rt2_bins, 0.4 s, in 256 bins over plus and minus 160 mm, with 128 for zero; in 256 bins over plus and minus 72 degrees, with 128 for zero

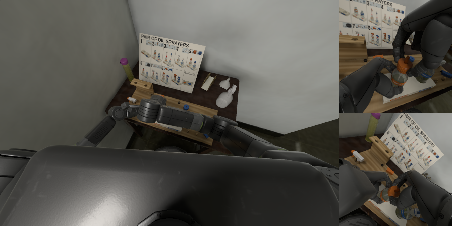R 337 95 883, 1 0 -100, 100 -8 1, 28, tips 16 26 124, 23 70 125, 6 70 125, -10 43 56, -22 42 51. L 341 99 811, -19 -72 -67, -97 26 0, 40, tips 15 -18 125, 24 -73 126, 8 -73 126, -10 -43 56, -22 -42 51. Base. Head 4 64. Camera 55 6 1427, 44 3 -90, 6 -100 0

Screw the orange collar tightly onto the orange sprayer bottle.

0 128 128 128 128 128 128 167 127 115 131 129 135 129 128 134 130 128 128 128 128 128 128 128 128 128 128 128 128 188 128 128 128 128 128 128 128 128 128 128 128 128 128 128 128 128 128 128 128 128
